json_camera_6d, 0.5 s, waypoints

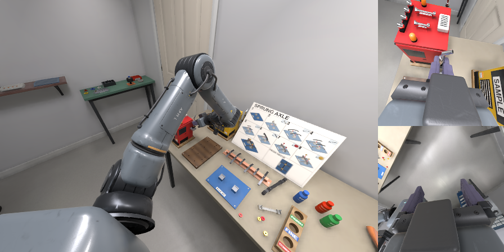R 291 314 -307, 0 77 63, 9 63 -77, 94. L 42 -22 818, -52 10 85, 76 -39 52, 12. Base. Head 85 39. Camera 678, 0 -77 -63
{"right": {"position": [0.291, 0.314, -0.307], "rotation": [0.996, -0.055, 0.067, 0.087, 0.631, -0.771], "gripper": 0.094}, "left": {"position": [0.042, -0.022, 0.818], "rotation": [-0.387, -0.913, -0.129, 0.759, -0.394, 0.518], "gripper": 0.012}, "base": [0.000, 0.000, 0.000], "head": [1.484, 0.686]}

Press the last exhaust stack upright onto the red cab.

{"right": {"position": [0.291, 0.314, -0.308], "rotation": [0.996, -0.055, 0.067, 0.087, 0.631, -0.771], "gripper": 0.094}, "left": {"position": [0.042, -0.013, 0.823], "rotation": [-0.387, -0.913, -0.129, 0.759, -0.394, 0.518], "gripper": 0.000}, "base": [0.000, 0.000, 0.000], "head": [1.484, 0.686]}
